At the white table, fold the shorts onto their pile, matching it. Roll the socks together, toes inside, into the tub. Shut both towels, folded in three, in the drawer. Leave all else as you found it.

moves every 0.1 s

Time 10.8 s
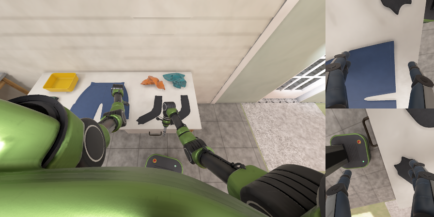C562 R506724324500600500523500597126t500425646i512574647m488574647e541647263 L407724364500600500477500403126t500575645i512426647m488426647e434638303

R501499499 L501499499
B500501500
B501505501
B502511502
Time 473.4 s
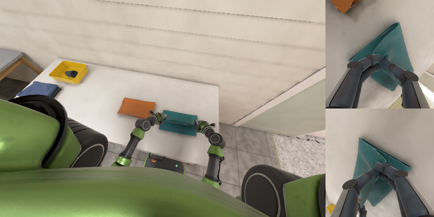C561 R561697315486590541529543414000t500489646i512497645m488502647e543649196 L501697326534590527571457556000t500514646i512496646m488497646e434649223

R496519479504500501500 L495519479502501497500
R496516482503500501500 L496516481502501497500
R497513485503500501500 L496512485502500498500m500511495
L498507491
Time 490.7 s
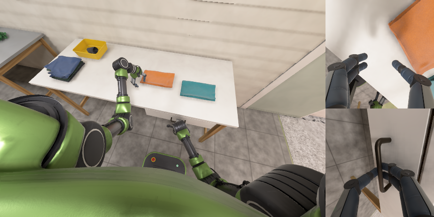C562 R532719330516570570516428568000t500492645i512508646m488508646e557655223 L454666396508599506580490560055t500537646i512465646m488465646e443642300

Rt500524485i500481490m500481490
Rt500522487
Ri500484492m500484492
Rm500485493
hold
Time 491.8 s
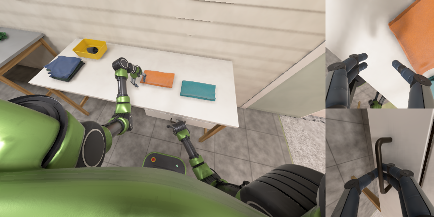C562 R531719328516570570516429568000t500495643i512505645m488505645e557655222 L454666395508599506580490560055t500537646i512465646m488465646e443642300

R497495487
R496495485500500500500
R496494483499499500500
R495494480
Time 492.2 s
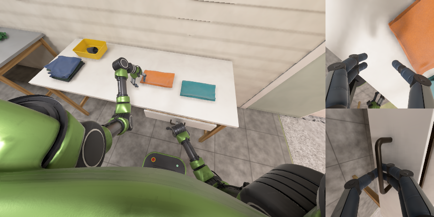C562 R531719325516570569516429569000t500495643i512504645m488504645e558654220 L454666395508599506580490560055t500537646i512465646m488465646e443642300

R495494478499500501500
R494495475499500501500
R494494472498500501500
R493494470
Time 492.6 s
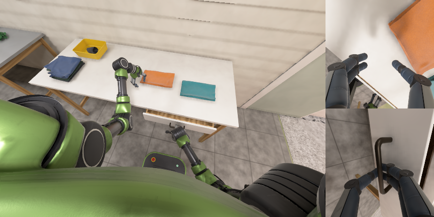C562 R529719316516572567516431570000t500495643i512504645m488504645e561654215 L454666395508599506580490560055t500537646i512465646m488465646e443642300

R493494469498500500500
R493495469498500500500
R493494469498500501500
R493494469498500501500
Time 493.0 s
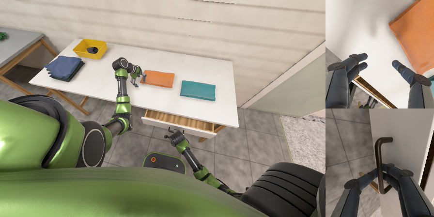C562 R526719307515574566516433572000t500495644i512504645m488504645e565653211 L454666395508599506580490560055t500537646i512465646m488465646e443642300

R493494469
R493495469499500501500
R493495469499500501500
R493495468498500501500
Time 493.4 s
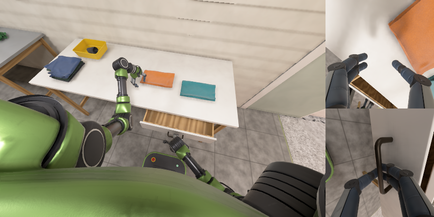C562 R524719297515575564517434573000t500495644i512504645m488504645e570651207 L454666395508599506580490560055t500537646i512465646m488465646e443642300

R493495468
R494495469498500501500
R494495471498500501500
R494495472
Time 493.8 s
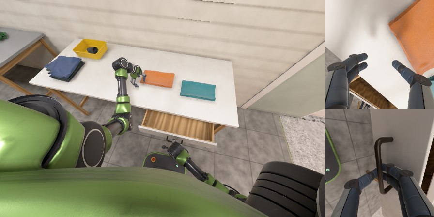C562 R522719288515577563517436575000t500495644i512504645m488504645e576650206 L454666395508599506580490560055t500537646i512465646m488465646e443642300

R495496474498500500500
R496496477
R497496481
R497495484499500501500
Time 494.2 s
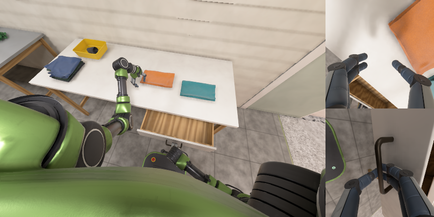C562 R520720281515577561517437576000t500495643i512504645m488504645e580649207 L454666396508599506580490560055t500537646i512465646m488465646e443642300

R498495487
R499495490
hold
hold
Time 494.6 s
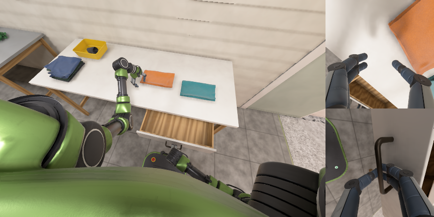C562 R520720279514578561518437576000t500495643i512504645m488503645e582649207 L454666396508599506580490560055t500537646i512465646m488465646e443642300

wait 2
R500495496499500500500
R500495494
R499495492498500500500
R499495491498500500500
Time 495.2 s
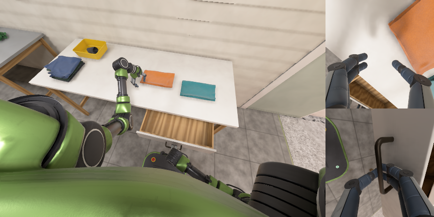C562 R519720278514579560518438577000t500495643i512504645m488504645e582649207 L454666396508599506580490560055t500537646i512465646m488465646e443642300

R499495490498500501500
R499495490
R499495490
R499495490499500500500
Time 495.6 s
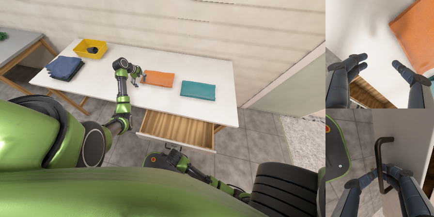C562 R519720276514580558518440578000t500495643i512504645m488503645e583648207 L454666396508599506580490560055t500537646i512465646m488465646e443642300

R499495490
R499495490
R499495490
R499495490
